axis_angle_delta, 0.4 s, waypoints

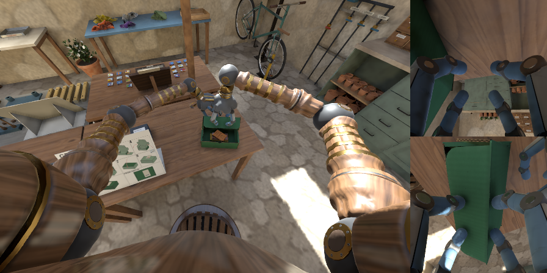R 657 -37 1016, 3 -1 -100, 73 -68 3, 68, tips 0 -44 179, 43 -1 179, -1 44 179, -44 0 179. L 818 -2 902, 4 -62 -79, 67 60 -43, 60, tips 0 40 179, 39 0 179, 0 -40 179, -39 0 179. Base. Camera 110 8 1626, 56 6 -83, 10 -99 0

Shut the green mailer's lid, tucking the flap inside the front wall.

right position: 0.5 0.1 0.8; rotation: 0.63 -0.48 0.61 0.8; gripper: 6.7; thumb: 0.0 0.0 0.0; index: -0.1 0.0 0.0; middle: -0.2 -0.2 0.0; ring: 0.2 0.1 0.0
left position: -2.0 8.8 1.9; rotation: 0.98 0.07 0.21 5.6; thumb: 0.0 0.0 0.0; index: 0.0 0.0 0.0; middle: 0.0 0.0 -0.1; ring: 0.0 0.0 0.0
base: 0.0 0.0 0.0
